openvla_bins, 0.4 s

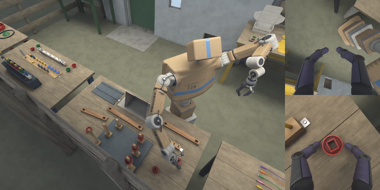R 278 523 1270, 45 47 76, 23 76 -61, 70, tips 0 -44 146, 0 43 147. L 761 -3 1229, 9 61 78, -99 -4 14, 20, tips 0 19 146, 0 -18 147. Base. Camera 2200, -4 -61 -79

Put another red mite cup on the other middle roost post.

128 128 128 128 128 128 103 128 138 128 128 119 128 128 128 128 128 128 128 42 128 128 128 128 128 128 128 128 128
